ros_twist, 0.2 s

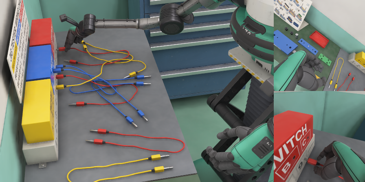R 522 -686 46, 50 -14 -86, -26 -97 0, 8, tips 14 32 124, 15 66 126, 7 46 62, -10 43 56, -22 42 51. L 421 304 318, 14 -81 -57, -81 -42 40, 25, tips 15 -26 124, 21 -67 126, 4 -67 125, -12 -68 122, -27 -69 109. Base. Camera 804 769 939, -30 -72 -62, -91 41 -3

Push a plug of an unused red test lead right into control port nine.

right_twist: {linear: {x: -0.022, y: 0.007, z: 0.001}, angular: {x: -0.02, y: -0.15, z: 0.00}}
right_gripper: {position: 0.011}
right_thumb: {thumb_x: 0.001, thumb_y: -0.005, thumb_z: 0.000}
right_index: {index_x: 0.000, index_y: -0.008, index_z: -0.005}
right_middle: {middle_x: 0.000, middle_y: -0.010, middle_z: 0.031}
right_ring: {ring_x: 0.000, ring_y: -0.016, ring_z: 0.017}
right_little: {little_x: 0.005, little_y: -0.006, little_z: 0.026}
left_twist: {linear: {x: 0.000, y: 0.000, z: 0.000}, angular: {x: 0.00, y: 0.00, z: 0.00}}
left_gripper: {position: 0.026}
left_thumb: {thumb_x: 0.000, thumb_y: 0.000, thumb_z: 0.000}
left_index: {index_x: 0.000, index_y: 0.000, index_z: 0.000}
left_middle: {middle_x: 0.000, middle_y: 0.000, middle_z: 0.000}
left_ring: {ring_x: 0.000, ring_y: 0.000, ring_z: 0.000}
left_little: {little_x: 0.000, little_y: 0.000, little_z: 0.000}
cmd_vel: {linear: {x: 0.000, y: 0.000}, angular: {z: 0.00}}
